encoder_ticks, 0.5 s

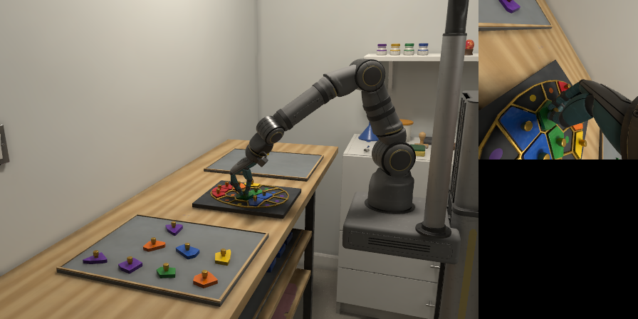R joints -25 15 5 108 -38 37 52, 477 178 46, -9 -14 -99, 100 3 -9, 3, tips 13 30 104, 20 44 106, 5 48 105. Torso joints 526. Base. Camera 29 1360 512, 35 -90 -28, -93 -36 -2
1765,2220,2109,3282,1613,2465,2642,3,13,30,104,20,44,106,5,48,105,526,0,0,2048

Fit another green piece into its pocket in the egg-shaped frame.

1768,2166,2070,3397,1551,2280,2756,0,14,42,101,19,38,104,5,43,102,526,0,0,2048
